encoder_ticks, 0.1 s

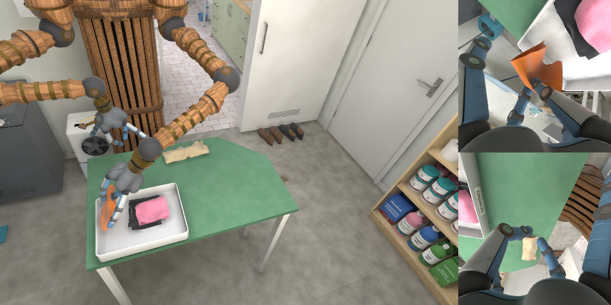R joints 47 86 -102 141 78 -76 -52, 427 -77 1026, 0 17 -98, -84 54 10, 19, tips 0 -19 179, 146 0 157, 0 19 178, -146 0 157. L joints 22 84 -105 86 109 -42 -39, 714 -152 998, -1 -63 -78, 1 78 -63, 0, tips 0 4 181, 115 0 177, 0 -15 183, -115 0 177. Torso joints 407. Base. Camera 1384 2 1860, -64 31 -70, 35 93 9
2581,3029,891,3649,2931,1186,1457,19,0,-19,179,146,0,157,0,19,178,-146,0,157,2300,3008,859,3026,3292,1576,1607,0,0,4,181,115,0,177,0,-15,183,-115,0,177,407,0,0,2048

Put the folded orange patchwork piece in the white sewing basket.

2581,3029,891,3649,2930,1187,1457,19,0,-19,179,146,0,158,0,20,179,-146,0,157,2297,2994,858,3021,3277,1581,1607,0,0,-16,170,116,0,176,0,17,163,-115,0,177,407,0,0,2048
